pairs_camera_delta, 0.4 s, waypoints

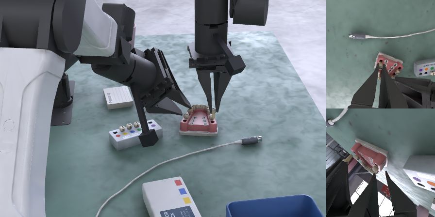R 36 -1 973, 64 25 73, -71 55 44, 20. L 90 -5 922, 3 88 48, -100 6 -5, 8. Camera 1359, -3 -88 -48

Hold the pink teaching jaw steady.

R: position x=+2 y=-1 z=-1 rotation rx=+0.1 ry=+0.5 rz=-0.4 grip=-6 | L: position x=-1 y=+2 z=+1 rotation rx=+0.0 ry=+0.0 rz=+0.1 grip=-8
